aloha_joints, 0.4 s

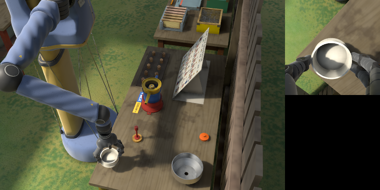R joints 82 97 -119 107 -54 -10 65, 375 -748 88, 0 -1 -100, 85 53 0, 94, tips 0 -62 177, 15 55 178, -15 53 178. Torso joints 881. Base. Camera 698 -1681 1507, -9 70 -71, 100 9 -4
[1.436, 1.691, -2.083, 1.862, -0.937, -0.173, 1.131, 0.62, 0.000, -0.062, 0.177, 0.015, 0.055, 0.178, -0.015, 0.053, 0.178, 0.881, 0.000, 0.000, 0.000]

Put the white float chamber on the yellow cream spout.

[1.454, 1.656, -1.972, 2.017, -1.094, -0.214, 1.245, 0.52, 0.000, -0.047, 0.177, 0.015, 0.043, 0.178, -0.015, 0.042, 0.178, 0.881, 0.000, 0.000, 0.000]
